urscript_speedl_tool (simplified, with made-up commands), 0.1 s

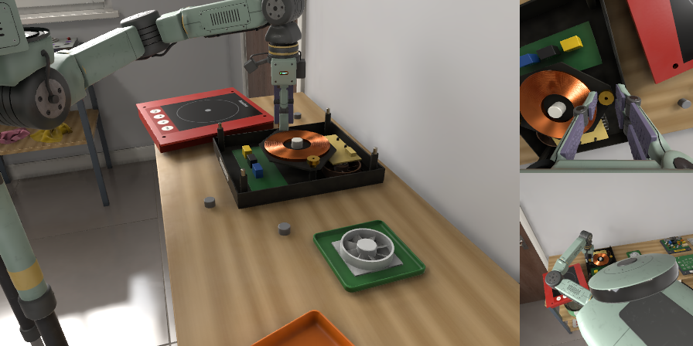R 44 370 894, 0 100 0, 4 0 100, 30. Base. Camera 441, -2 50 87, 100 3 0

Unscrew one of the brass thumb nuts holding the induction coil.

speedl(in_tool([0.000, 0.000, 0.000, 0.00, -0.01, -1.72]), a=5)
rq_move(223)
set_base([0.000, 0.000, 0.00])
